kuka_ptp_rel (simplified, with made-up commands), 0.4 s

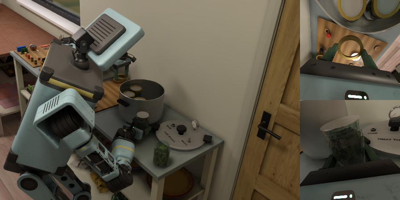R joints 59 7 -87 97 -33 -39 -107, 406 203 42, 61 76 -20, 78 -63 -1, 75. L joints 130 106 -101 118 88 -97 -39, 303 546 178, 1 0 -100, -78 -63 -1, 73. Torso joints 437. Base. Camera 171 -1315 1082, 15 86 -49, 99 -13 7

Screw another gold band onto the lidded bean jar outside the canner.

R: PTP_REL {A1 0.17, A2 0.00, A3 -0.01, A4 0.16, A5 0.17, A6 -0.14, A7 -0.13}
R: GRIP(69.6)
L: PTP_REL {A1 2.02, A2 -8.16, A3 7.48, A4 1.28, A5 6.58, A6 -7.55, A7 27.51}
L: GRIP(63.5)
